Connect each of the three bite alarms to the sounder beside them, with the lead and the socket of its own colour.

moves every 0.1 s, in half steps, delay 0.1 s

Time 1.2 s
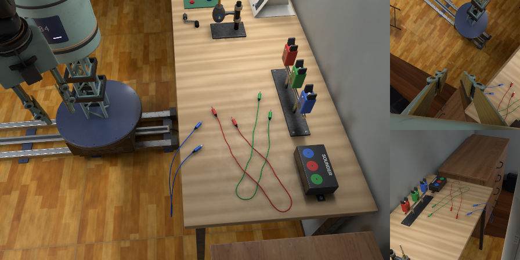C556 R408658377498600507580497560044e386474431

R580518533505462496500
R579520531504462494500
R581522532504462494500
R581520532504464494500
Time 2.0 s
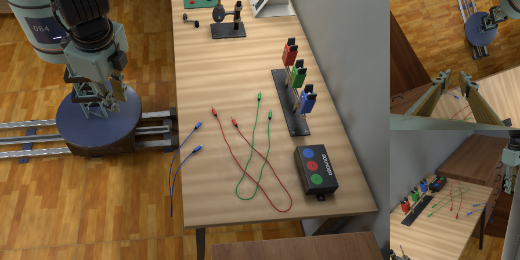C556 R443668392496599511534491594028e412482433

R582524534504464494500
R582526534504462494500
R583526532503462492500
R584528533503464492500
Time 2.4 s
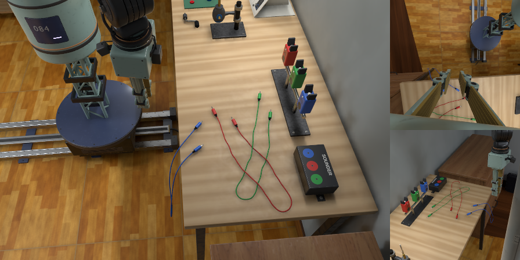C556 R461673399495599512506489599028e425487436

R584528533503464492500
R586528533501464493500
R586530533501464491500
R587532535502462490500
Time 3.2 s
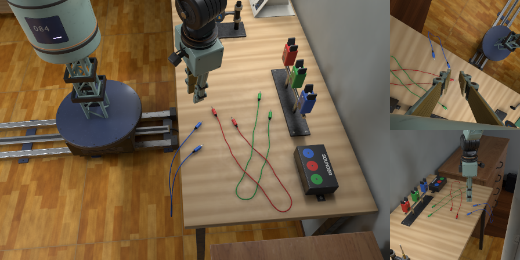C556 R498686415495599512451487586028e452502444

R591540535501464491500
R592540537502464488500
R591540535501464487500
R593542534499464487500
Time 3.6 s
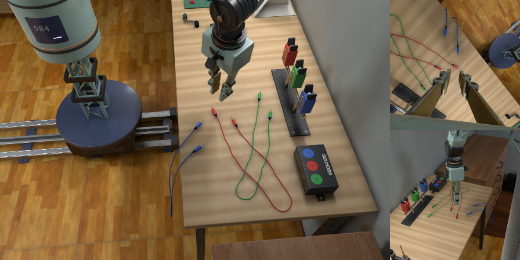C556 R518695423496599512429489569028e465512449

R594540536500464489500
R595542538500464489500
R591542535499464487500
R586538533498468486500
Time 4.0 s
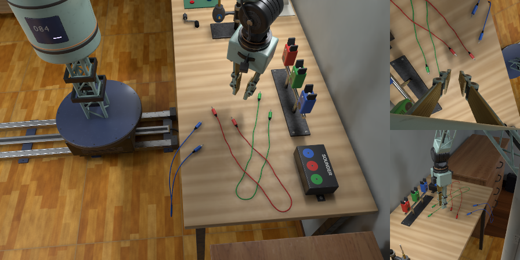C556 R538704431498599511412493547028e477523455

R570530526499474487500
R551522517498482490500
R530512509499490492500
R512504503
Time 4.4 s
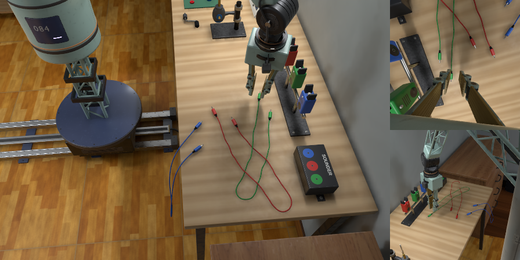C556 R551710436501600510405498530028e485532460

R504500498
hold
hold
R500502500
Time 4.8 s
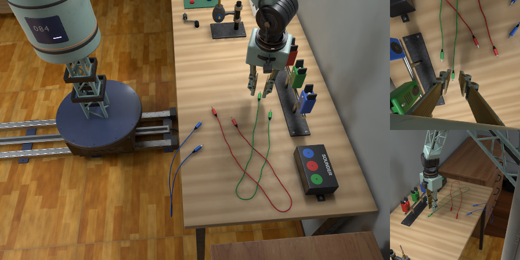C556 R552710437503599510404500529028e485532460

R503510503500496500500
R509522507500494500500
R513536510500492500500
R512544512500492500500
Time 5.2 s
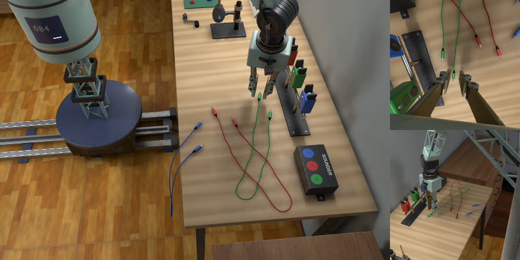C556 R554713437503599510404500527028e486534460

R508540509
R504530505
R500518500
R498516501
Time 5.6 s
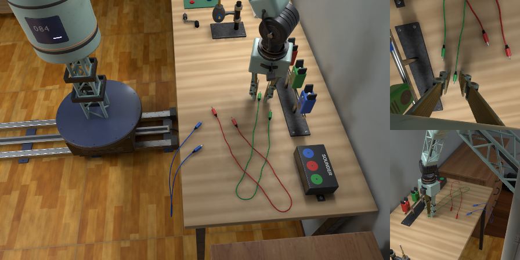C556 R555721439502599510403499524028e490541460

hold
hold
hold
R500504500500500500490
R500504500500500500490
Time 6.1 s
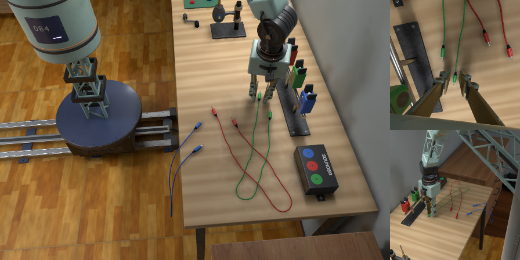C556 R555722439502599510403500524028e490542460

R501504502502500499490
R500504500502500499477
hold
hold
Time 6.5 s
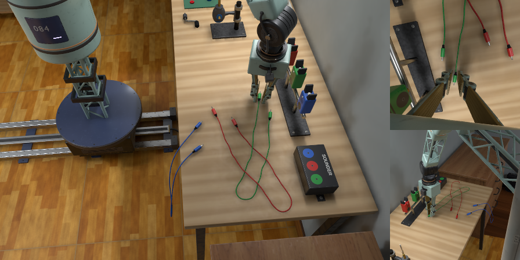C556 R555722439503599510403500524018e490542460

hold
hold
R500492500
R499476498
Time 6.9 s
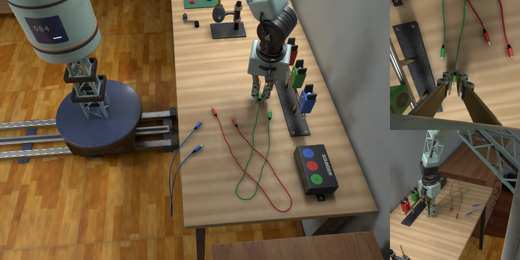C556 R555722439503599510403500524010e490542460

R500454489497496499500
R503436477491490495500
R509438466485484491500
R512456458480478489500
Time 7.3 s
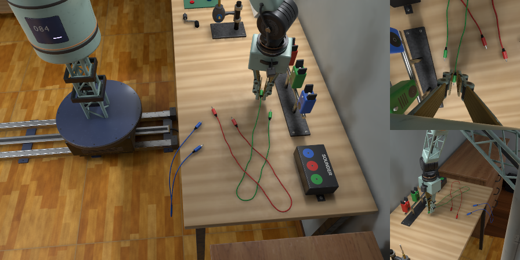C556 R555714437505600508402503520010e487535461

R514474452477474488500
R514478451477472486500
R515474450476472484500
R515476450475474482500
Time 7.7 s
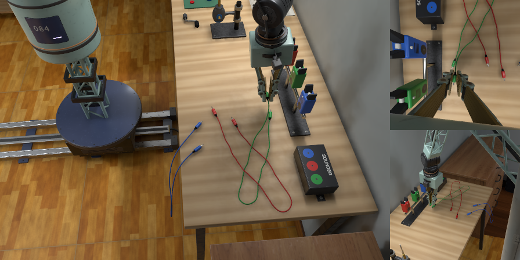C556 R558706427514599495401514500010e483527462

R515476450477474482500
R515474448478472483500
R514476446478472483500
R516476447479472483500
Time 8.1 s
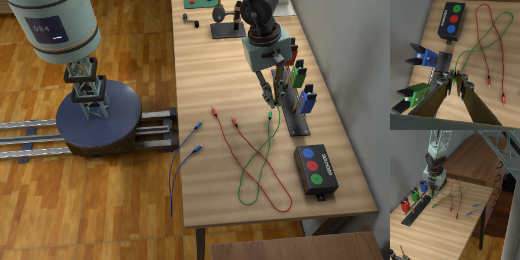C556 R561701416529594483406524477010e479522460

R517476445479472481500
R517478443481474482500
R516480445481474482500
R516480445481472480500
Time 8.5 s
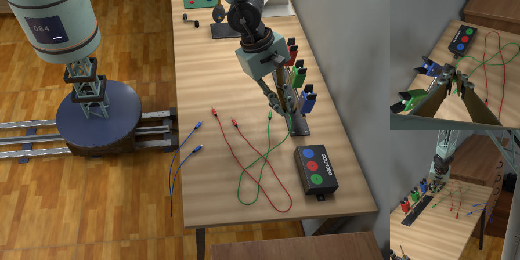C556 R565696405544587477416530454010e475521454

R517482443480472478500
R516486441482472477500
R517488443482474477500
R516490441482474477500
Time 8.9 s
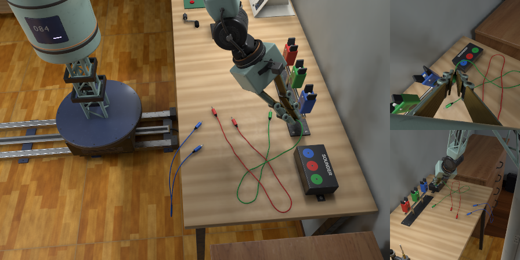C556 R569692393560576477433533434010e471524445

R517492443481474476500
R515494444482474473500
R515496444482474473500
R516496441482474473500
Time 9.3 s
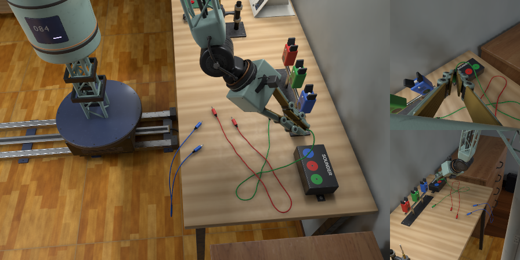C556 R572690381575563480452532418010e467532432

R515498444482476473500
R514498446481478471500
R515498448479478472500
R515500448479478472500
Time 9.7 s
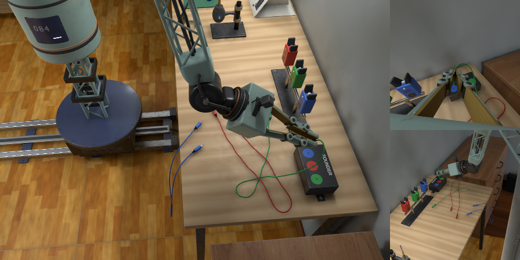C556 R576689369588546488474527407010e462545418

R513500449478478470500
R512500451478480470500
R511500456479482472500
R510500458480484474500
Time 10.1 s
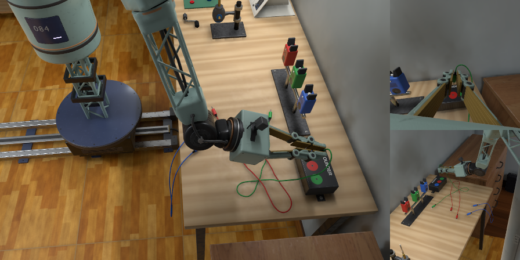C556 R579688359596528498494515401010e458563406

R509500466482486477500
R505502476486490482500
R503502486491496489500
R503500492497500493500
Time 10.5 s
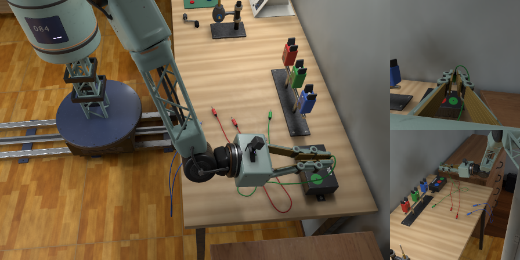C556 R581688353599514508508502400010e455580399

hold
hold
hold
hold
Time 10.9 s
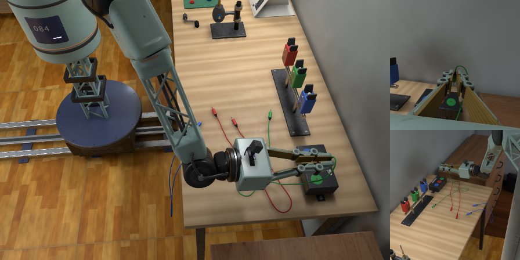C556 R581688352599510508508501400010e455583399

R499514498
R499530498499500498500
R499550498
R498562501
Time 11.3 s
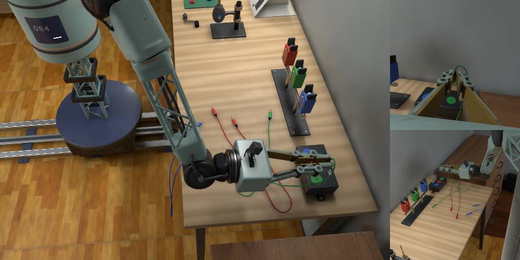C556 R581691352599511508508500400010e455586398

R498558501
R498548501
R500532500
R500522500
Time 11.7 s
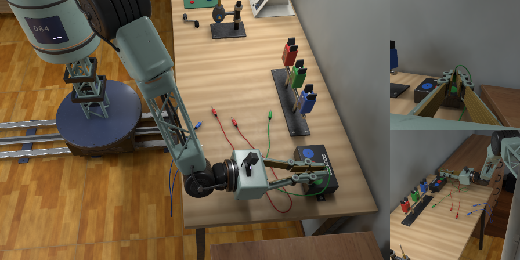C556 R581703352599509508508500400010e455598397

R500516500
R500514500
R500510500
hold
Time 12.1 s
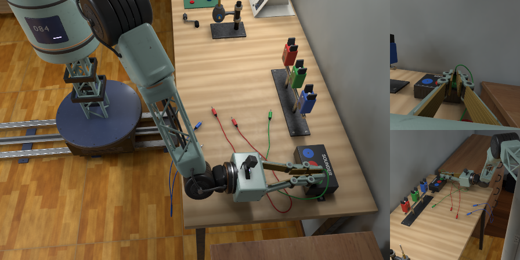C556 R581706352599509508508500400010e455601398

hold
R500512500
R500518500499500503500
R500522500
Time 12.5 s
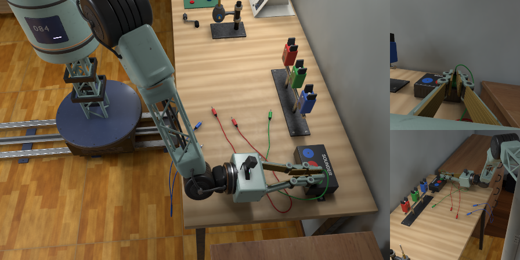C556 R581708352599510508508500400010e455602398

R500522500500502504500
R500522500
R500514500
hold
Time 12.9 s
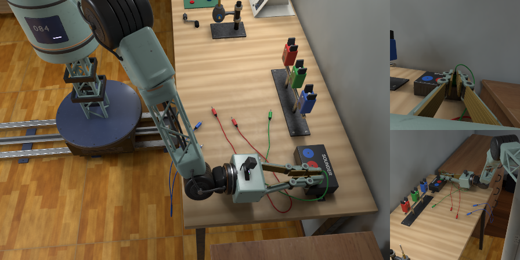C556 R581709352599510507507500400010e455604398

hold
R500518500
R500520500501500506500
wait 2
R500522500
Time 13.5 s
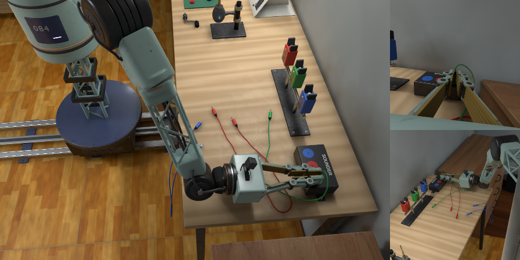C556 R581709352599510508508500400010e455604398

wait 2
R500516500500500504500
R500508500499500503500
R500502500
R500496500500500500500
hold
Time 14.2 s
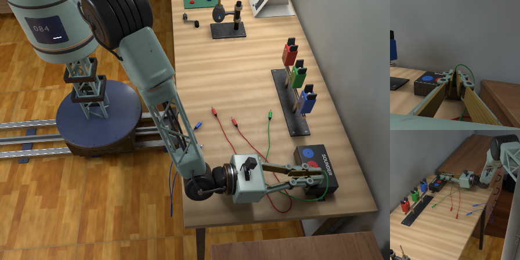C556 R581709352599510508508500400010e455603398

hold
R500496500499500498517
hold
hold
hold
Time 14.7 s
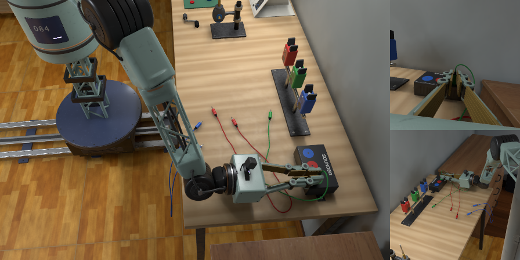C556 R581709352599509508508500400014e455603398

hold
hold
R497500499
R484494498
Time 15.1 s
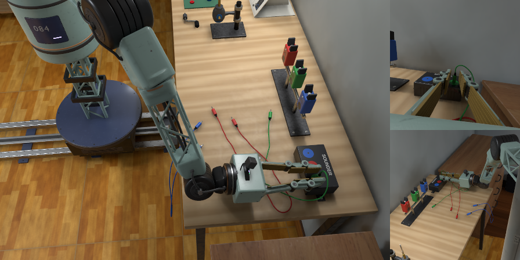C556 R581708352599509508508500400028e455603398

R469490498501502502500
R458486503506506508500
R456488510510510518500
R466486517511516526500
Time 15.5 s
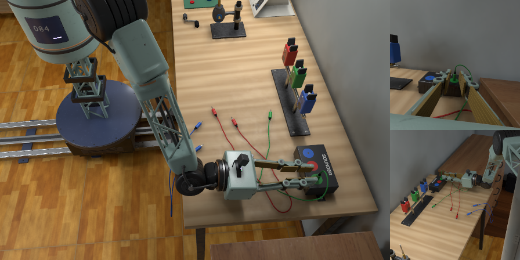C556 R574706352599513504504503400028e453597396

R476492521513518529500
R484496524513518531500
R483498522512520534500
R483496527512520534500
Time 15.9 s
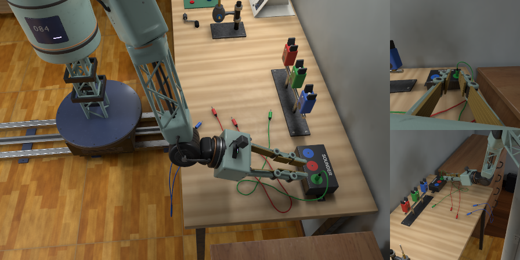C556 R568705356595532492488511401028e455574401

R482496529511520535500
R481498528511520535500
R482494529511522535500
R480494530511524535500
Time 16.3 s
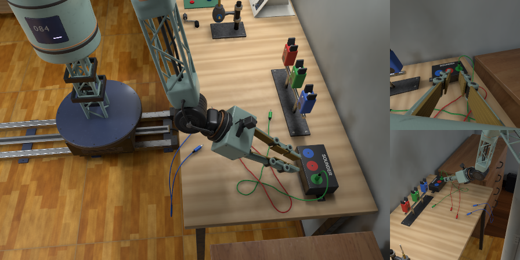C556 R564704362583552482471514405028e460554411

R479496533511524535500
R479496533510524533500
R477496534512524532500
R476496536513524531500
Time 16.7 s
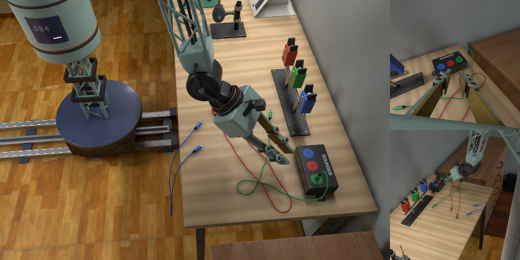C556 R560703368566570474452512413028e464539424

R475498539513526531500
R474498540515526530500
R473500542517526530500
R473500542518526527500
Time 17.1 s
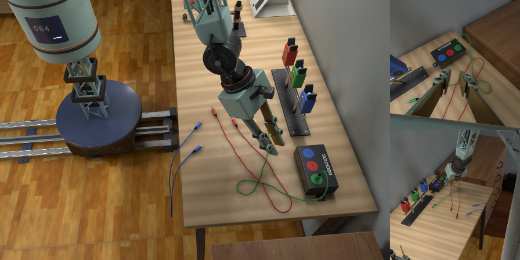C556 R554702376546584472436510424028e468530435

R471504545520524526500
R469508548522524525500
R468512551524524525500
R465514554523522523500
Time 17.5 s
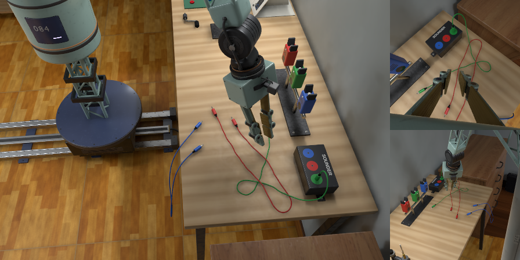C556 R547703386526594478422508439028e471526442

R462518558526522524500
R462518562527522523500
R462520562527520521500
R464522557526518519500
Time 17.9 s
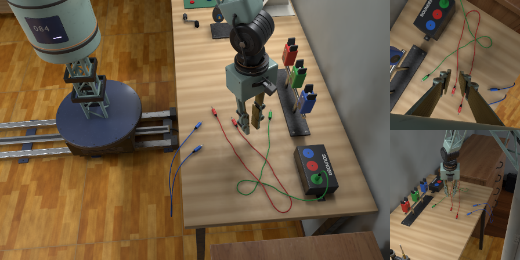C556 R539707398509599492412504453028e473527444

R466520552525516518500
R475516539522514515500
R485508526517510508500
R491506515511504504500
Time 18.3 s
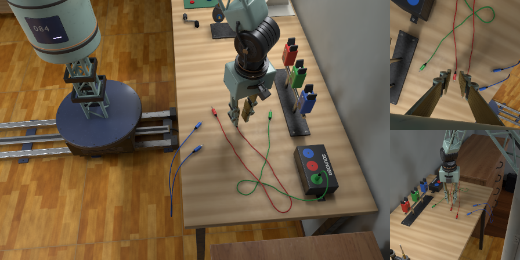C556 R532710408498600507407500464028e475532443

hold
hold
hold
hold
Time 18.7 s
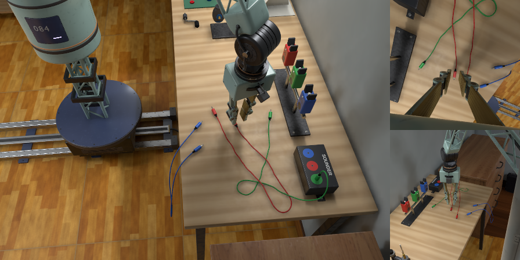C556 R532711409497599510407500464028e475533442

R499516503
R497534503
R498544505500502500500
R498542505
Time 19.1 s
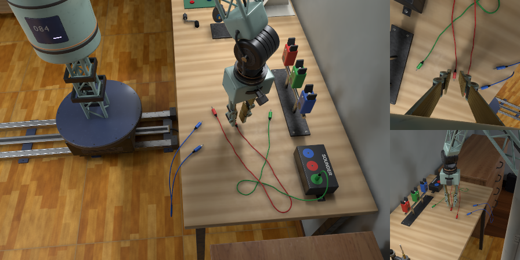C556 R531716409496599510406500465028e476536441

R496534506
R497524503
R500510500
hold
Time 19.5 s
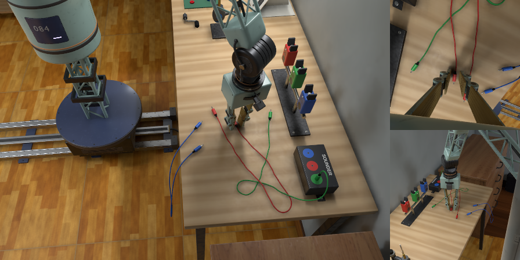C556 R531722410497599510406500465028e478541440

hold
R500492500500500500500
R500482500
R500478496
R503486492
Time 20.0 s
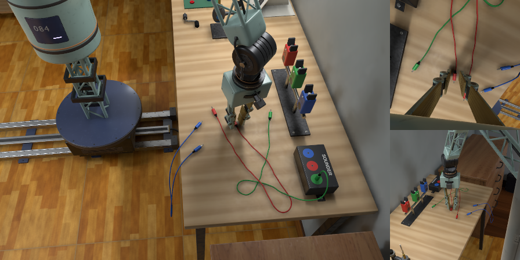C556 R531719410497599510406500465028e478540440

R504504494
R500518500
R499522503
R499516503
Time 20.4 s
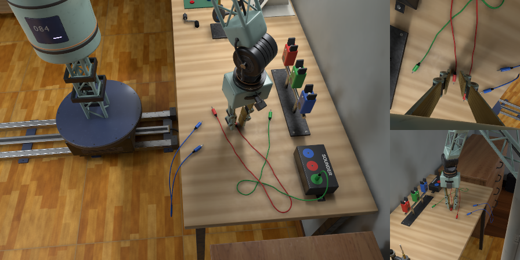C556 R531721410496599510406500465028e477540440

R501508502
hold
hold
R500504500500498500490
R500504500500498500490
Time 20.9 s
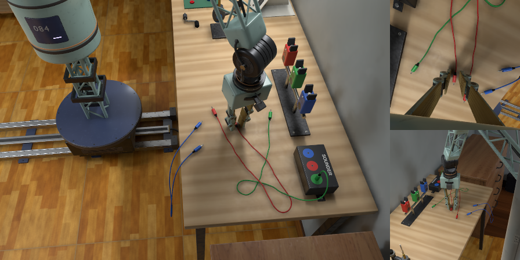C556 R531722410496599510406500465028e478541440

R500504500500500500490
R498504501500500500482
hold
hold
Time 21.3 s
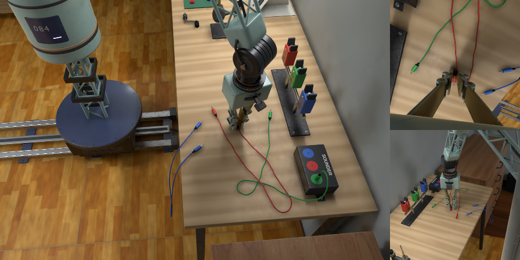C556 R531722410496599509406500465011e478541440

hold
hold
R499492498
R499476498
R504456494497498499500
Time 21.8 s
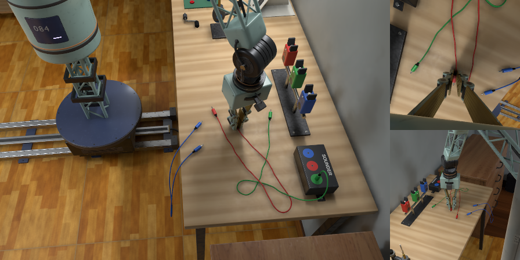C556 R531722410496599509406500465010e478541440

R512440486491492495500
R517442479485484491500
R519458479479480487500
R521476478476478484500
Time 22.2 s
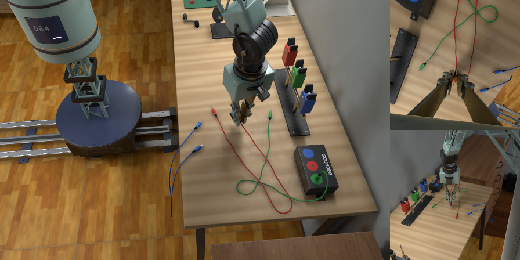C556 R533711407500600504409502459012e475531443

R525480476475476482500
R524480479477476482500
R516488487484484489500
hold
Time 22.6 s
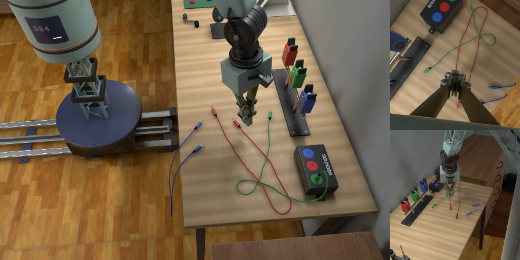C556 R538706402514598488418505443000e473524447

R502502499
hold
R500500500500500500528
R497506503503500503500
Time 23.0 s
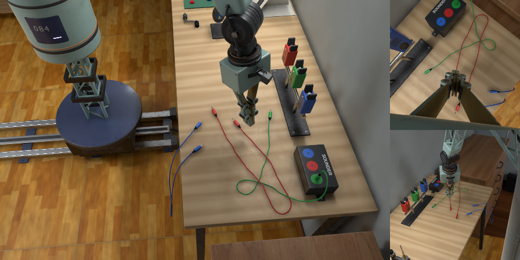C556 R539705402515598486420504441000e473523448

R494510507507500506500
R492518512511502510500
R488526518517502514500
R485532522521502519500
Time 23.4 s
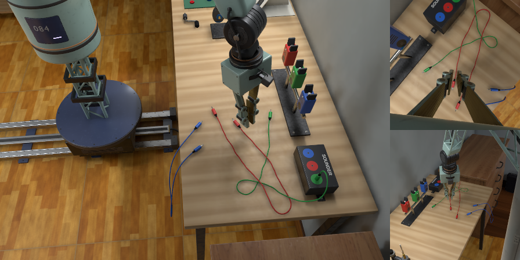C556 R538708403511599490419503441021e474526447

R484536524522504521500
R488540523521504517500
R490544517514502512500
R493538509507500506500
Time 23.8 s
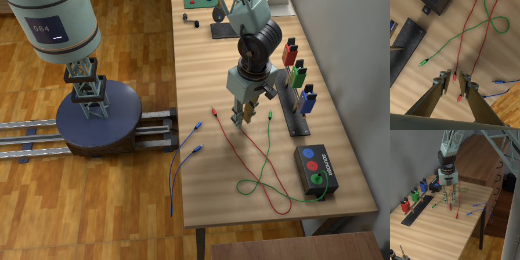C556 R535715408497600505417500444028e478537443

R496528506
R496516502502500499500
R498510501
R500506500
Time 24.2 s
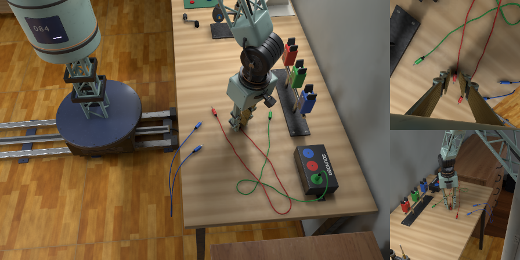C556 R533721410494599509417500444028e480543441

hold
hold
R500504500500500500490
R500504500500500500490
